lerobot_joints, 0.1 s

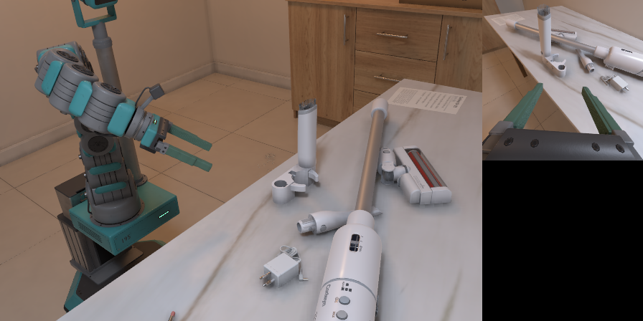R joints 29 4 3 19 49 27 101, 603 -48 140, 58 58 -57, 71 -70 1, 80. Torso joints 208. Camera 1279 -619 627, -61 61 -50, 74 67 -9
{"j1.pos": 29.3, "j2.pos": 3.6, "j3.pos": 2.5, "j4.pos": 18.8, "j5.pos": 48.7, "j6.pos": 26.9, "j7.pos": 100.9, "grip.pos": 100, "t1.pos": 208.2}

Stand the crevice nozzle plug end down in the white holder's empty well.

{"j1.pos": 28.1, "j2.pos": 5.7, "j3.pos": -0.9, "j4.pos": 15.8, "j5.pos": 49.5, "j6.pos": 27.1, "j7.pos": 107.6, "grip.pos": 100, "t1.pos": 208.1}
